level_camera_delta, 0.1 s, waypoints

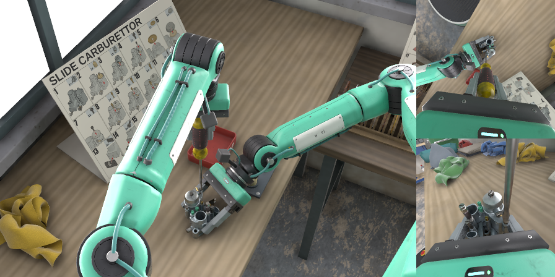R -33 1033 648, -72 47 -51, -58 1 82, 75. L -23 796 696, -1 100 4, -100 -1 -2, 31. Base. Camera 1053, -1 76 65, 100 1 0

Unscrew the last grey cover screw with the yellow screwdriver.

R500500500500500501490 L500503501500500500469 B500501500
